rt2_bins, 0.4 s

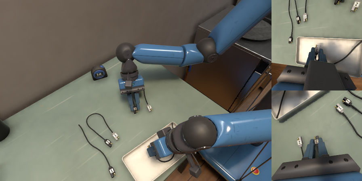R 562 -403 19, 22 41 -88, 88 -47 0, 16. L 640 -210 46, 23 -39 -89, -93 19 -33, 16. Camera 805 -67 636, -38 -50 -78, -76 65 -5

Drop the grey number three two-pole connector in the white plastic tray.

0 128 128 128 128 128 128 175 130 130 118 128 127 128 175
